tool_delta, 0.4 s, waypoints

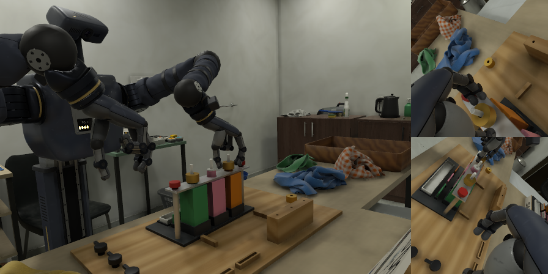R -154 124 521, 0 100 -1, 73 0 69, 50, tips 15 14 124, 23 79 126, 6 79 125, -10 41 66, -21 39 59. L 56 191 810, 0 100 0, -89 1 -45, 42, tips 15 -18 124, 24 -75 126, 6 -75 125, -10 -40 66, -21 -39 60. Base. Camera 1153, -1 14 99, 100 5 0

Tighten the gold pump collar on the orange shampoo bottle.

R500500500500500500501t500500500i500500500m500500500r500500499l500500500 L500501501499499502489t500495500i500506500m500505500r500500500l500500500
